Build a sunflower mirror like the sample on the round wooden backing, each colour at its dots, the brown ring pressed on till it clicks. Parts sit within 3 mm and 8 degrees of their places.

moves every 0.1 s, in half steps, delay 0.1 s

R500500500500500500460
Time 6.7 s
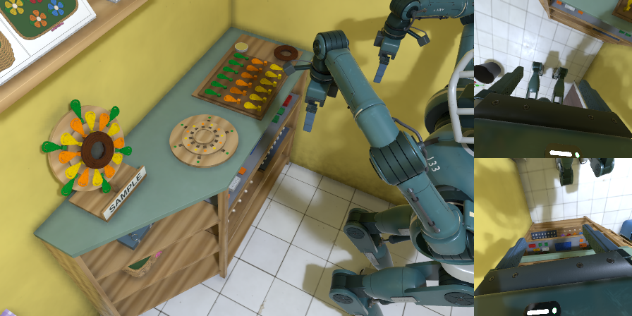C551 R618693496500600499463499407110e687654519 L555683434500600499537500593110e578641364

R500500500500500500460 L495500493500498500500
R500500500500500500460 L485500480502494500500
R500500500500500500460 L468502454502486500500
R500500500500500500460 L452506425500476500500
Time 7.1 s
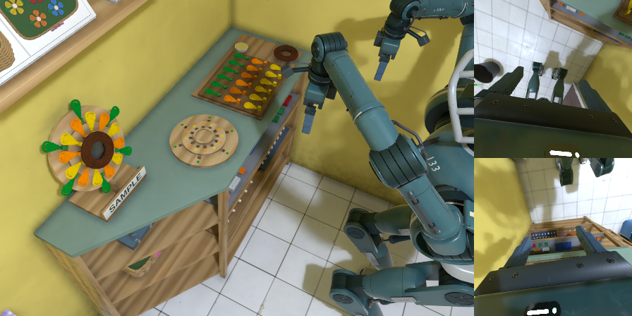C551 R618693496500600499463499407082e687654519 L553683432500600500534500594110e578641362

R500500500500500500460 L447510402500470500500e494502424
R500500500500500500460 L446512390500468500500e499504413
R500500498500500500460 L453516385500468500500e500508409
L459524382500466500500e504514409
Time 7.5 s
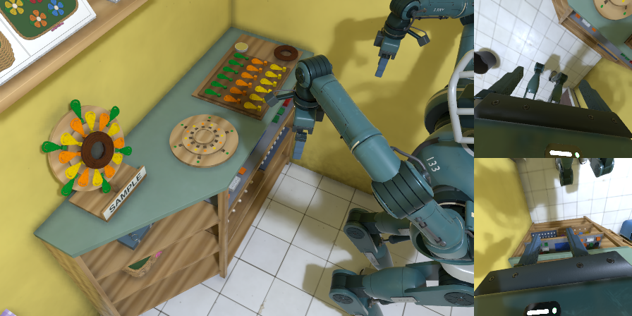C551 R618693496500600499463499407046e687654519 L542686411500600500513499599110e576642347

R500500500 L467530381498466500500e500530403
L475532382498466500500e499540401
L483538381500466500500e501552399
L491544382500466500500e509558400
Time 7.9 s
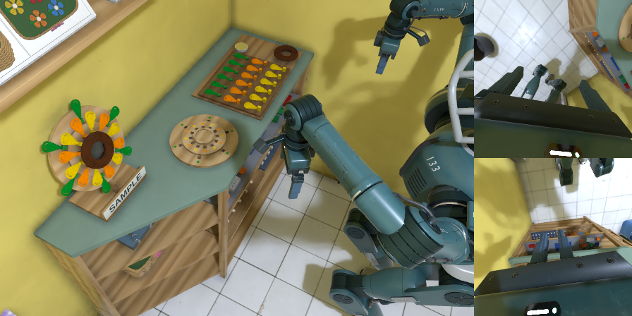C551 R618693496500600499463499407020e687654519 L535692386500600500488500599110e576648326

L499550383500468498500e512570402
L508552388498468498500e520574407
L514558389498466498500e529582410
L520562391498466500500e533592415
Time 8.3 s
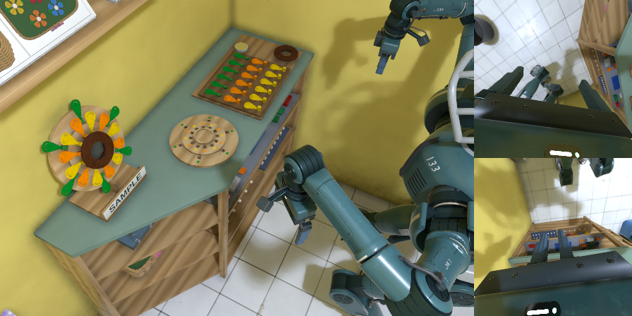C551 R618693496500600499463499407020e687654519 L535703361500600500465500594110e579662305

L529568393500466500500e540604420
L535572399500466498500e547612429
L538574406500468498500
L539574414498470498500
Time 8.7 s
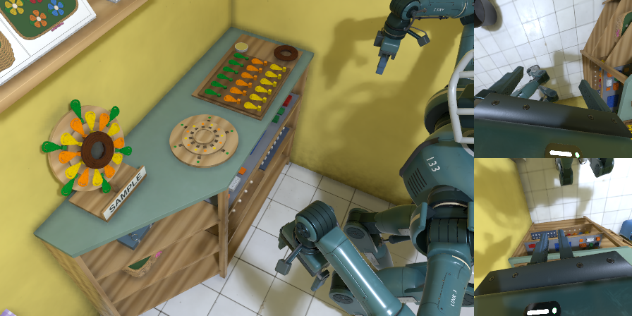C551 R618693496500600499463499407020e687654519 L542719337500600501440499580110e590691285

L536560435498476500500
L525540457498484500500
L513522478
L505510491500498498500
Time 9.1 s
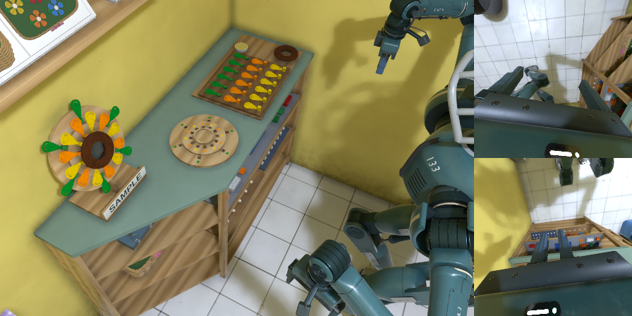C551 R618693496500600499463499407020e687654519 L547728327500600500430500572110e598704280

hold
hold
hold
B503499501
B511498503
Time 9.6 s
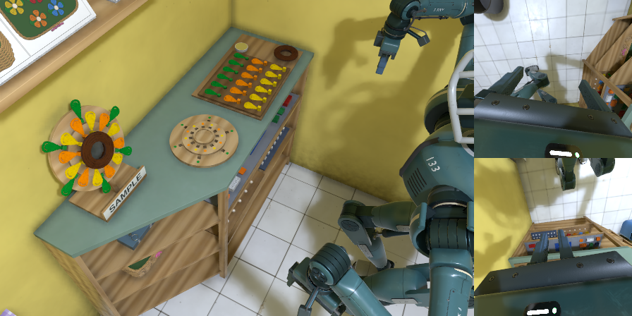C551 R618693496500600499463499407020e686654519 L548729326500600500430500571110e599705280

B523495506
B535493509
L498500502 B545491512
B553489515
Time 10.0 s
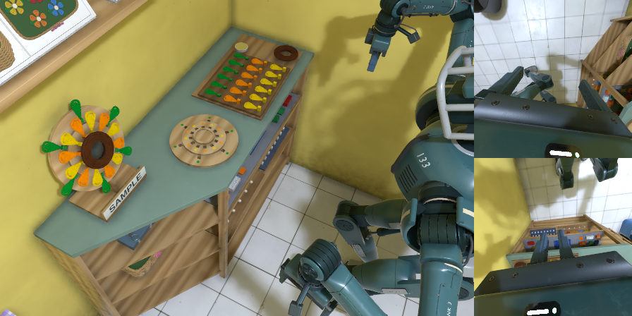C551 R609693500500600499465499406020e678654524 L542729329500600500429500570110e594705284

B559488517
B563487518
B565487518
B566487518
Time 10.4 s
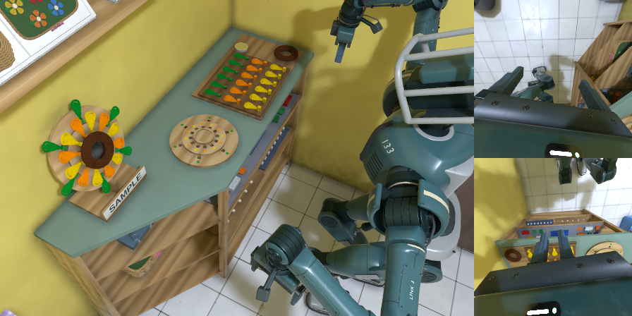C551 R583693511501600499469499405020e651654538 L524729337500600500426500567110e578705294

B564488517
B560488516
B553489515
B545491513
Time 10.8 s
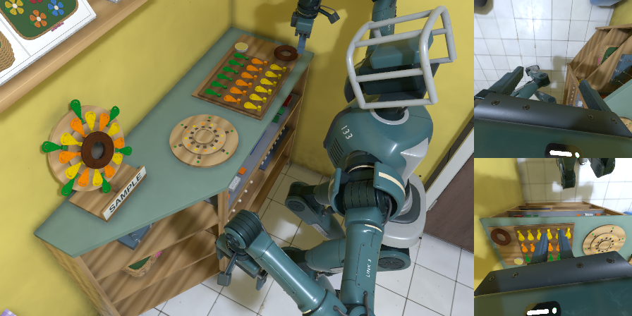C551 R554693521501600499474499403020e620654552 L504729345501600500422500563110e560705305

B536493510
B525495507
B513497504
hold
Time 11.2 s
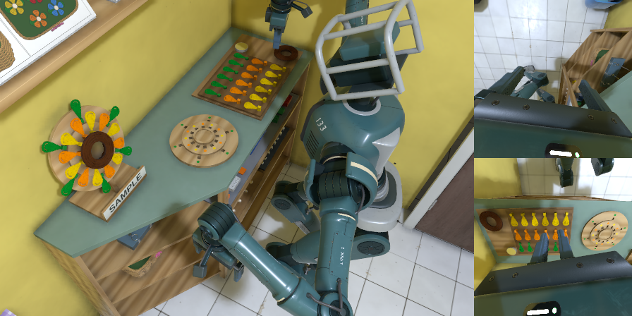C551 R536693527501600499477499403020e602654560 L492729349501600500420500560110e550705311

hold
hold
hold
hold
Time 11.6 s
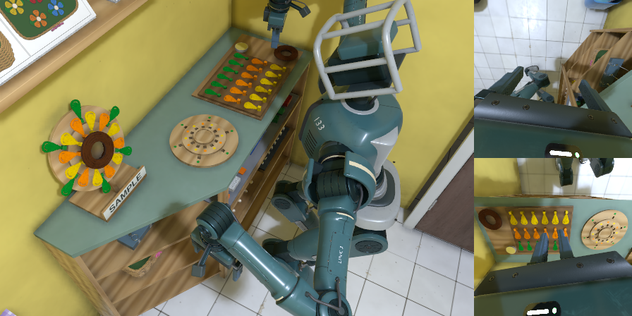C551 R536693527501600499477499403020e601654560 L492729349500600500420500560110e549705311

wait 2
R500500502
R499500508498504502500
R500500518497508504500
R500502528495512505500e519516510
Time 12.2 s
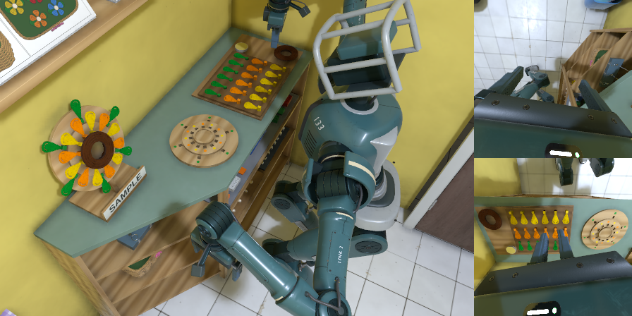C551 R536693528499600498475498403020e602656561 L492729349500600500420500560110e549705311

R501504536495514505500e523518509
R502504544493518507500e528528513
R503508552491520507500e531540518
R501516556489522507500e529546521
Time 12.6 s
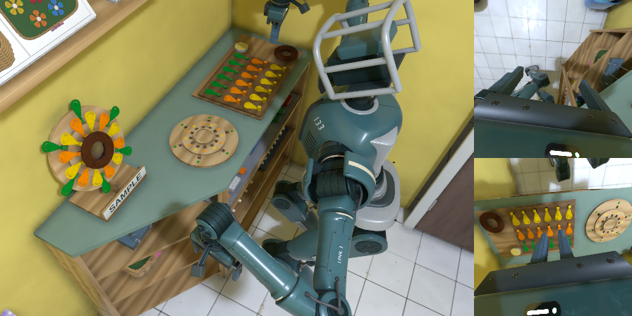C551 R536694535495600494467493406020e606660563 L492729349500600500420500560110e549705311

R502524560487524508500e527556523
R500530561485524508500e525562523
R497538557483522506500e519566522
R493546553482522504500e511574523
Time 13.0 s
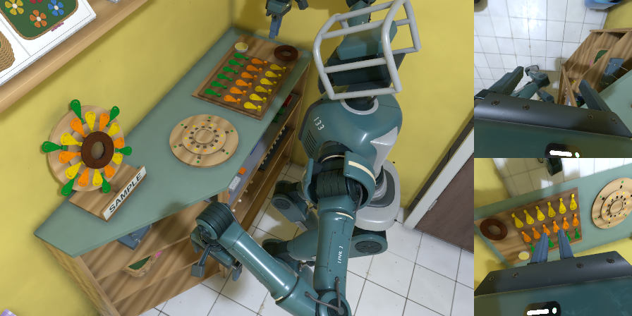C551 R536698547488598486452482414020e612672568 L492729349500600500420500560110e549705311

R488556546482520504500e501574520
R481564537482516502500e490580519
R471568524484512500500e476580519
R461570511483508496500e462574515
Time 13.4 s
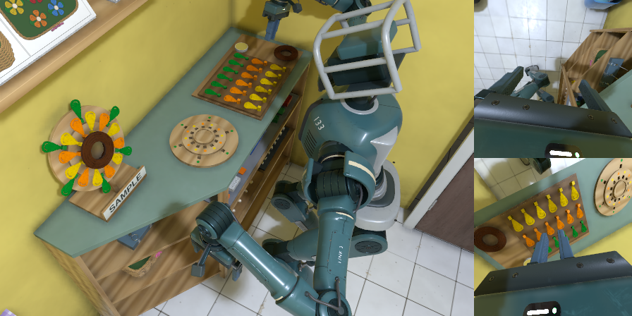C551 R533712558482595473441468426020e611692573 L492729349500600500420500560110e549705311

R453570498487504496500e451570514
R446570487489500495500e439566510
R440564475493496495500e432552505
R435556464499492494500e421542500
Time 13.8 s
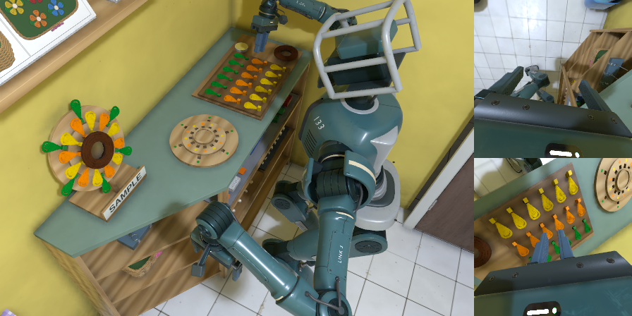C551 R524725557484592465438463431020e602703575 L492729349500600500420500560110e549705311

R434550456503488494500e417530497
R434542454507488493500e416516493
R437532452511488493500e416504489
R442526453515488494500e422496486
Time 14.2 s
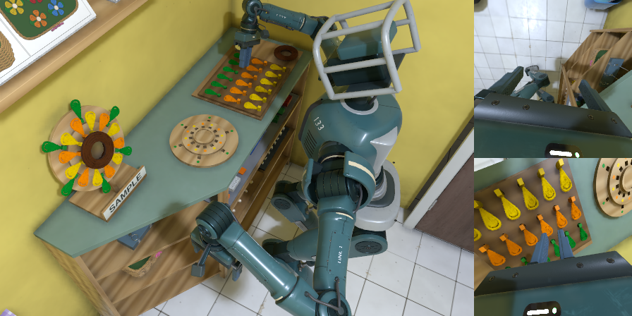C551 R510736549492594466442468425020e585710575 L492729349500600500420500560110e549705311

R444520457518486496500e427492483
R449512460520488497500e431486481
R455506463522488499500e437478480
R462504471522490499500e449474482
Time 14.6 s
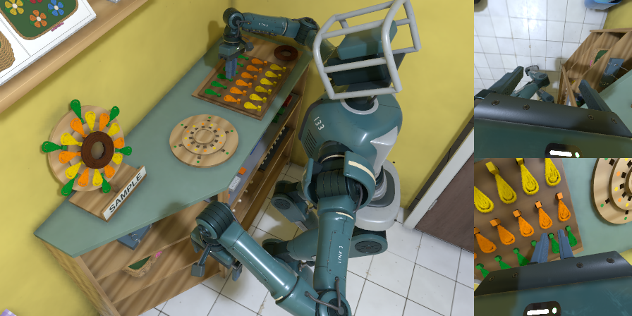C551 R497740538499598479449482416020e565707570 L492729349500600500420500560110e549705311

R467500478520492499500e451474480
R471496481518494500500e461476483
R476496487516494502500e470476486
R483498490512496502500e478484489
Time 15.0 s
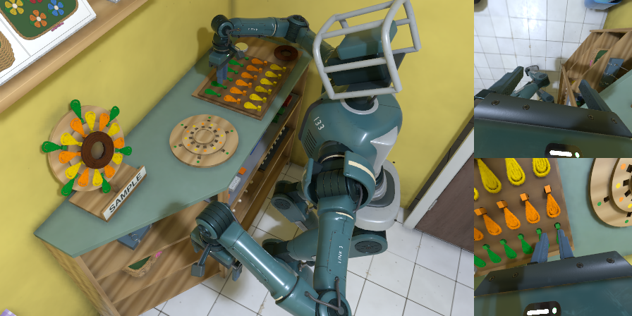C551 R490740534501600494454495411020e557702566 L492729349500600500420500560110e549705311

R487496494508496501500e485488492
R494498497504498499500
R498500498502500500500
hold
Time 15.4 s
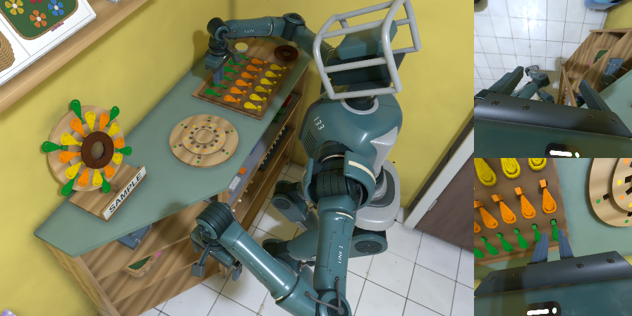C551 R488739533500600500456500410020e554700565 L492729349500600500420500560110e549705311

hold
R502516498500498500500
R501536496
R499550496500498500500
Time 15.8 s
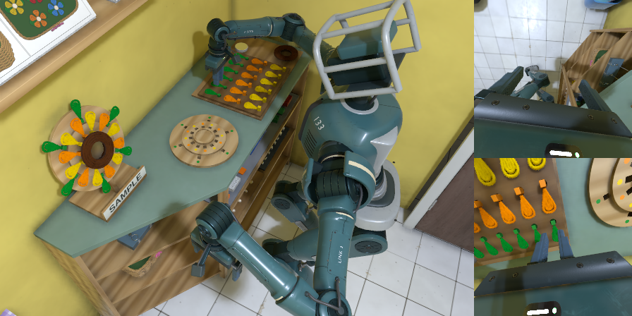C551 R488741532500600500457500410020e554702565 L492729349500600500420500560110e549705311

R500552498
R500546500
R500538502
R500526500
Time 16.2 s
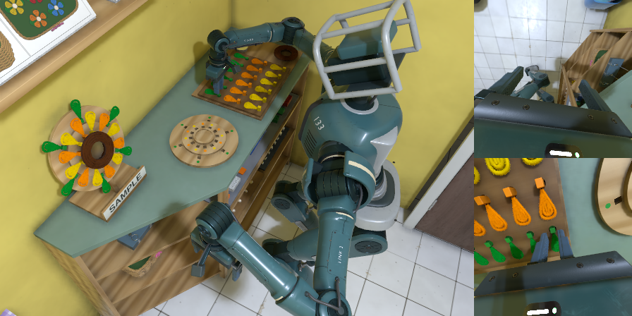C551 R488751532500600500457500410020e555705565 L492729349500600500420500560110e549705311

R500518500
R500510500
R500506500
hold
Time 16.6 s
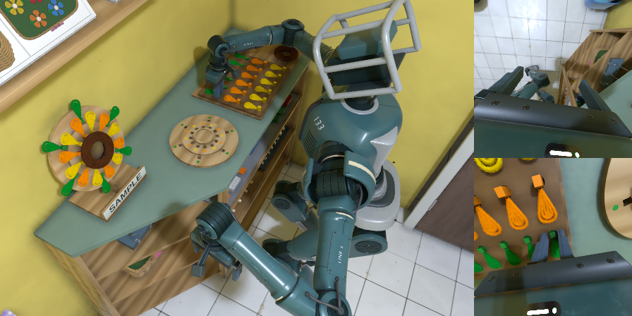C551 R488755532500600500457500410020e555707565 L492729349500600500420500560110e549705311

hold
R500500500500500500480
hold
hold
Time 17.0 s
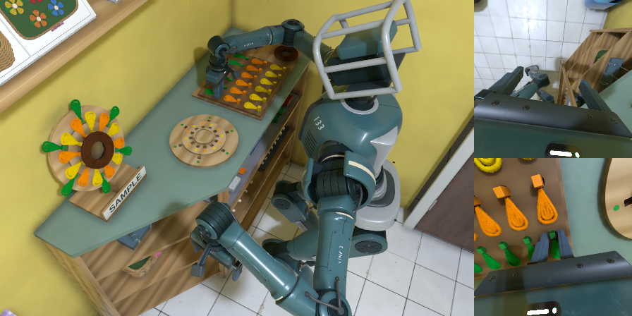C551 R488755532500600500457500410015e555707565 L492729349500600500420500560110e549705311

hold
hold
hold
R500480500
R500462498500502500500
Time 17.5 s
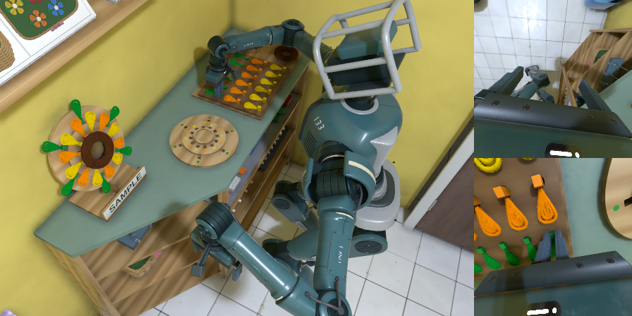C551 R488755532500600500457500410010e555706565 L492729349500600500420500560110e549705311

R503456490500508500500
R505466479500520500500
R508474465500538500500
R512482450500556500500
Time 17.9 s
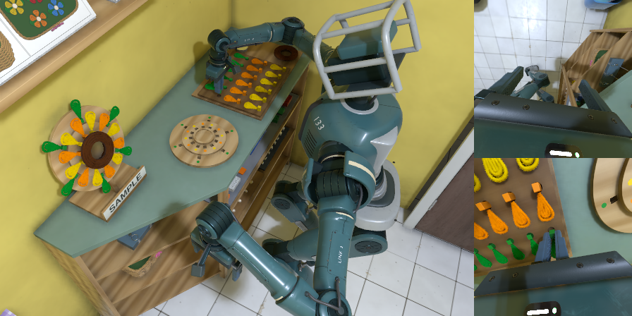C551 R488748530500600500451500413010e555704565 L492729349500600500420500560110e549705311

R513492444498574498500
R513498442498586498500
R513500444498590498500e480498486
R513500444498592500500e482496488
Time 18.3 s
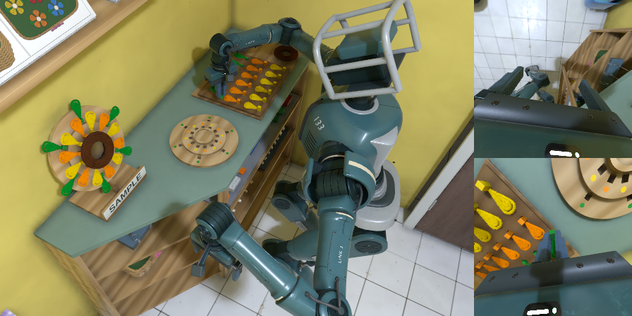C551 R491745519500600500415500447010e551704563 L492729349500600500420500560110e549705311

R513500444498592500500
R513502442498592500500
R513500442498590498500
R515500444498590498500
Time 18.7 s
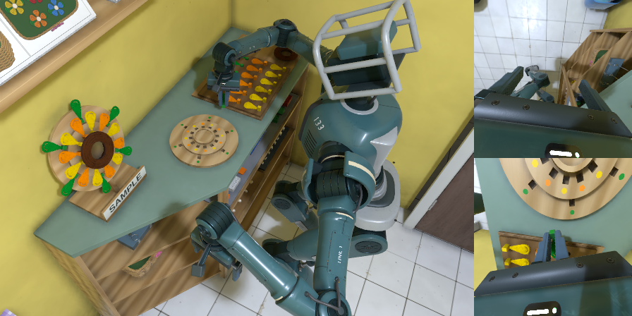C551 R493745507500600500401500511010e546704560 L492729349500600500420500560110e549705311

R513500444500592498500
R513500444500590500500
R513500444500582500500
R513502446498568500500
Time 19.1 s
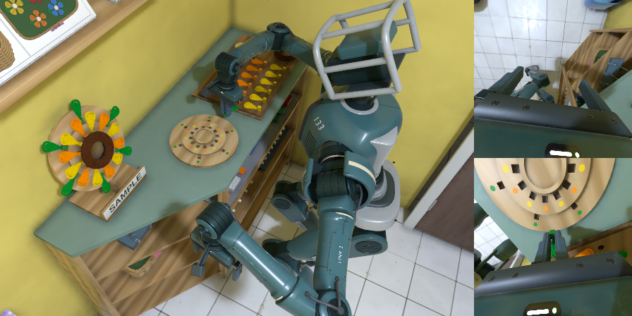C551 R497745493500600500434500575010e539704553 L492729349500600500420500560110e549705311

R511510456498548498500
R507518473500530498500
R502520488500514500500
R501518496
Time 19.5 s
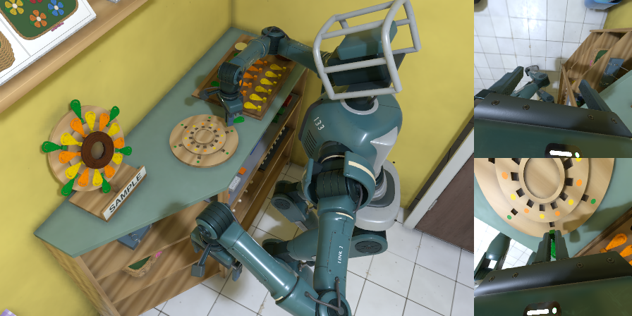C551 R498748485500600500460500592010e536706550 L492729349500600500420500560110e549705311

hold
R500504500500500500500
hold
hold
R496510501
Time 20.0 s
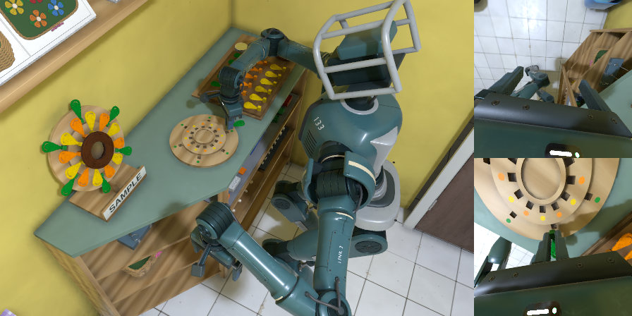C551 R499750485500600500461500592010e536707550 L492729349500600500420500560110e549705311

R492518503500502500500
R494522503
R498518500
R500514500
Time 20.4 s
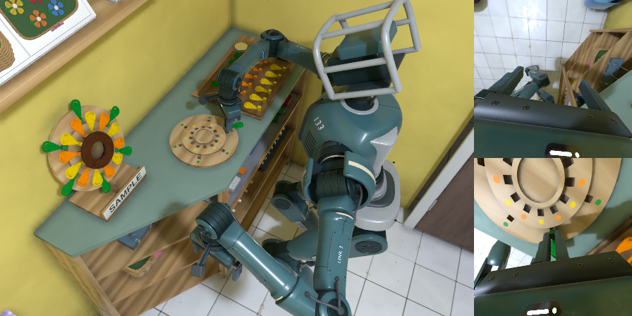C551 R498753485500600500462500592010e536708550 L492729349500600500420500560110e549705311

R500510500
R500510500
R500510500
R500512500
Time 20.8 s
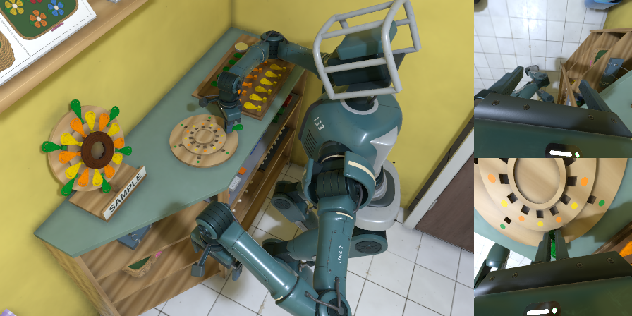C551 R497756485500600500462500592010e536709550 L492729349500600500420500560110e549705311

R500512500
hold
hold
R500500500
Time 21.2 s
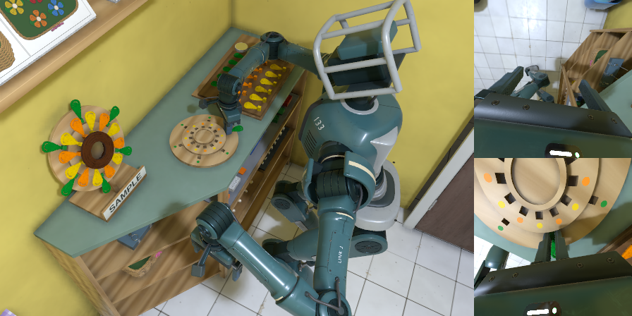C551 R497757485500600500462500592010e536710550 L492729349500600500420500560110e549705311

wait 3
R500500500500500500510
R500500500500500500506
hold
hold
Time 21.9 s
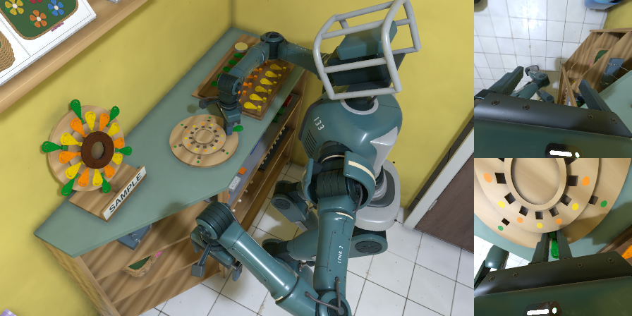C551 R497757485500600500462500592016e536710550 L492729349500600500420500560110e549705311

R500496500
R500488500
R502478500500500500504
R502472500
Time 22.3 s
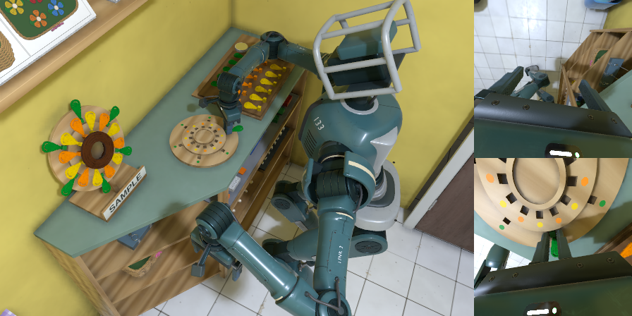C551 R498754485500600500462500592017e536709550 L492729349500600500420500560110e549705311

R501470504500502500500
R498474518500510500500
R495478541500520500500
R493484573500534500500
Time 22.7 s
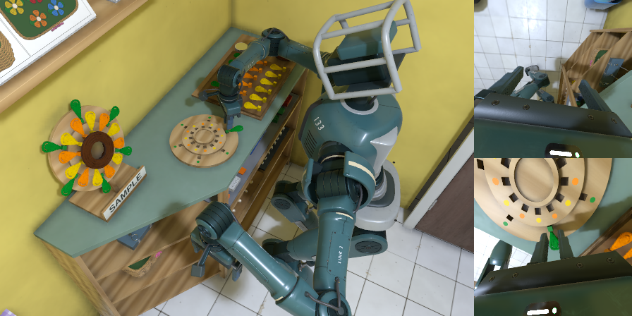C551 R497749489500600500469500595020e538706552 L492729349500600500420500560110e549705311

R493490602500542500500
R491496622500546500500
R488498631500548500500
R489500634500548500500
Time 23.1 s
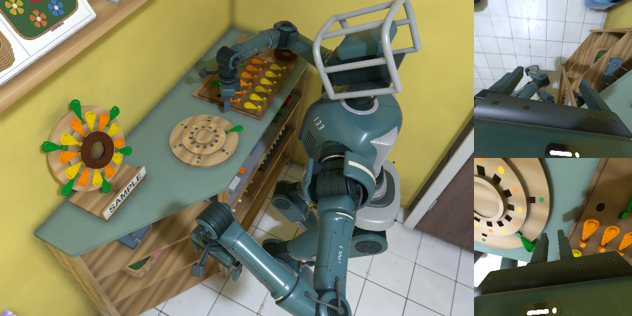C551 R495747514500600500501500600020e551706563 L492729349500600500420500560110e549705311

R490502630500546500500
R491500618500546500500
R492502598502542500500
R495508569502532500500
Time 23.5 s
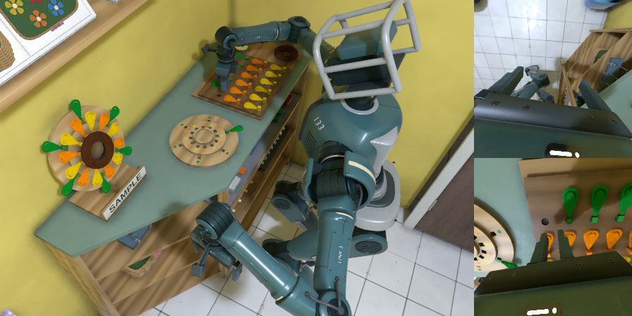C551 R494748538500600500534500594020e562705569 L492729349500600500420500560110e549705311

R497514541502520500500
R498514518
R501512504500502500500
R500506498
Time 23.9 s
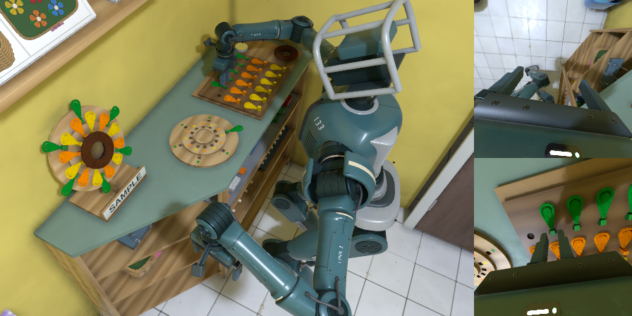C551 R493750544500600500542500591020e564706570 L492729349500600500420500560110e549705311

hold
hold
hold
R500512500
R500522500
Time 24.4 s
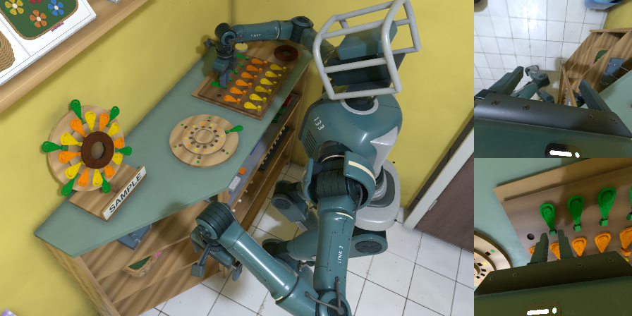C551 R493751544500600500542500591020e564706570 L492729349500600500420500560110e549705311

R500524500
R498516500500502500500
R498510500
R500506500
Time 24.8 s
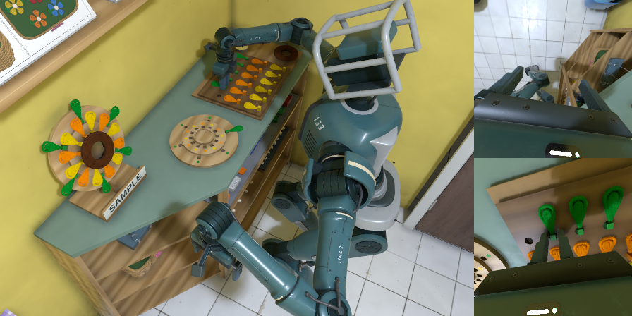C551 R493755544500600500543500590020e564707570 L492729349500600500420500560110e549705311

hold
hold
R500500500500500500480
hold
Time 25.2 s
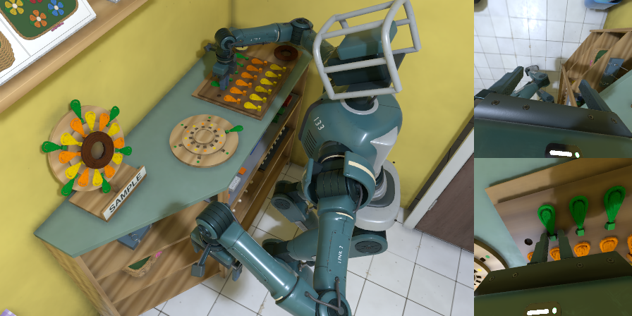C551 R493756544500600500543500590019e564708570 L492729349500600500420500560110e549705311

hold
hold
hold
hold
R500480500
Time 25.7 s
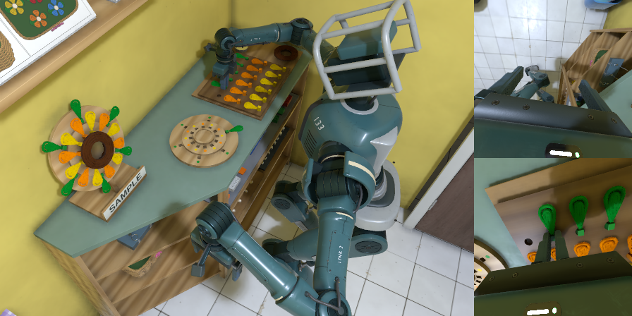C551 R493756544500600500543500590010e564708570 L492729349500600500420500560110e549705311

R499462496
R496458484500508500500
R492466469500520500500e477482491
R483474446500540500500
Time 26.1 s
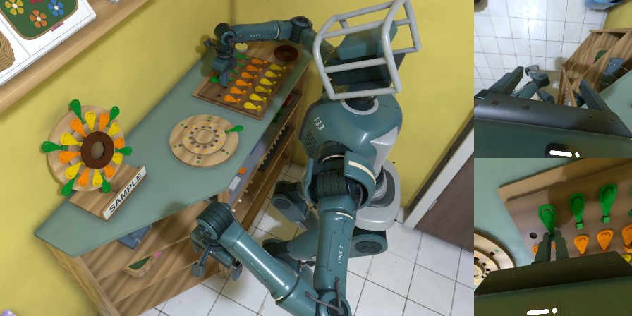C551 R492748540500600500549500587010e562705569 L492729349500600500420500560110e549705311

R478482424500556500500
R475492413498570498500
R473498413498580500500
R473500413498584500500
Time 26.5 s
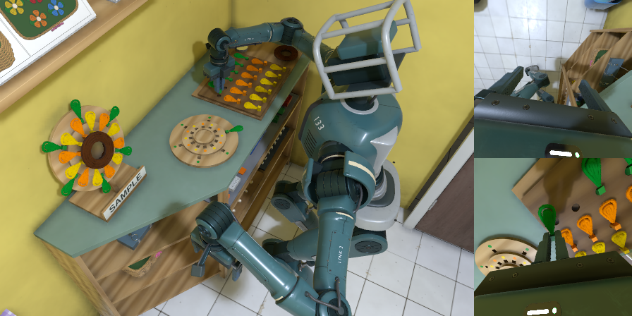C551 R488745526500600500580500561010e553704565 L492729349500600500420500560110e549705311

R474500411498584500500
R474500411498578498500
R475502416498568500500
R480510436500548500500
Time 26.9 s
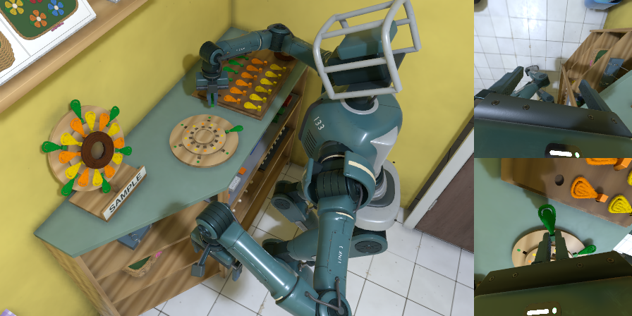C551 R482746507500600500600500507010e541705555 L492729349500600500420500560110e549705311

R486518457500530500500
R493520481498514500500
R499518494
hold
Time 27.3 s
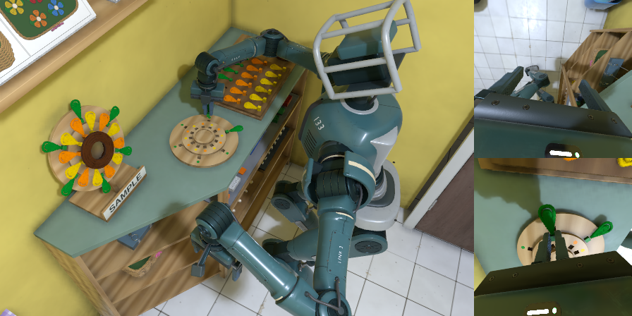C551 R480749499500600500599500487010e535707549 L492729349500600500420500560110e549705311

R500504500500500500500
hold
hold
R502510500
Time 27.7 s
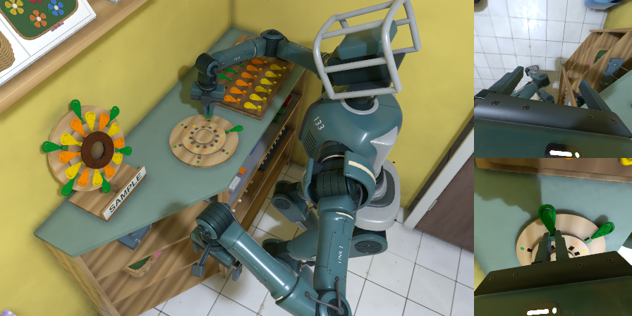C551 R480750499500600500599500487010e536707549 L492729349500600500420500560110e549705311

R502518500
R502522500
R500518500
R500512500
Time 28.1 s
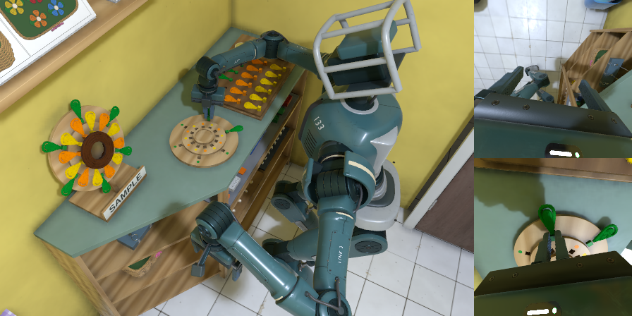C551 R480754499500600500599500487010e536709550 L492729349500600500420500560110e549705311

R500508500
R500510500
R500512500
R500512500
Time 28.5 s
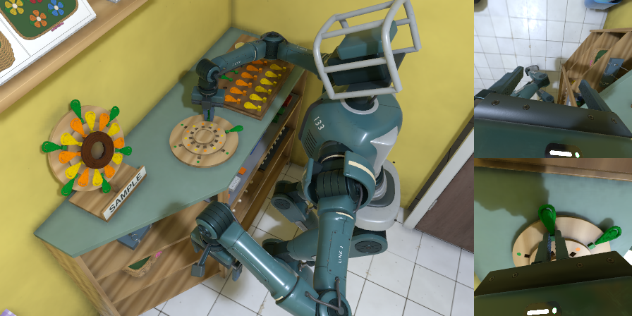C551 R480755499499600500599500487010e536710550 L492729349500600500420500560110e549705311

R502514500
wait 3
R500500500500500500500
hold
hold
